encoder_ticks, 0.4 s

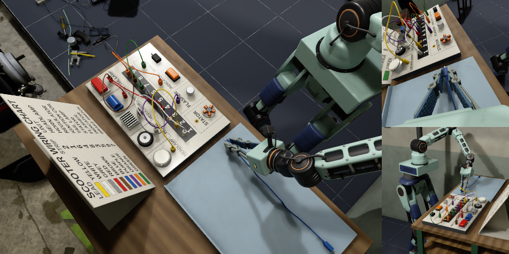R joints -80 70 -56 115 17 36 -71, 438 48 55, 20 -70 -69, -98 -14 -14, 13. Torso joints 403. Base. Camera 729 269 945, -21 -35 -91, -87 50 1
1141,2843,1412,3351,2244,2458,1245,13,403,0,0,2048

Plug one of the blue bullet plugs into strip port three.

1148,2718,1355,3477,2335,2307,1321,0,403,0,0,2048
